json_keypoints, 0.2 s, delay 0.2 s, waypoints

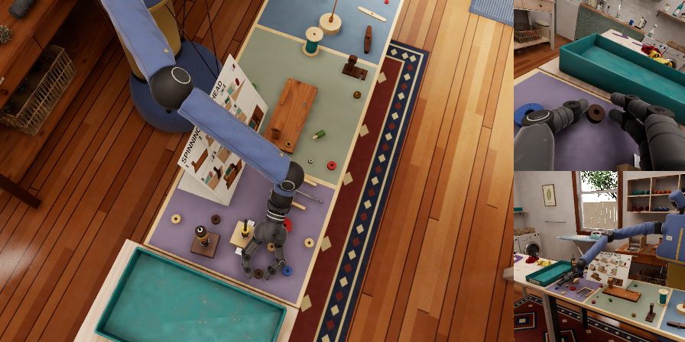R 1077 -641 28, 33 -82 -47, -83 -48 28, 34, tips 0 -29 176, 15 28 178, -15 27 178. Base. Camera 1157 -828 1430, -20 30 -93, 78 63 3
{"arm": {"points": [1037.9, -542.8, 84.3, 1099.3, -628.4, 20.8, 1054.4, -654.6, 35.7], "thumb": [0.0, -29.2, 176.3], "index": [15.2, 27.6, 177.5], "middle": [-15.2, 27.2, 177.8]}, "base": [0.0, 0.0, 0.000]}

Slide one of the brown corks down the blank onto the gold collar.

{"arm": {"points": [1037.9, -541.7, 78.8, 1100.0, -627.0, 15.4, 1054.7, -653.7, 30.6], "index": [15.2, 28.0, 177.6], "middle": [-15.2, 27.5, 177.8]}, "base": [-0.1, -0.1, -0.001]}
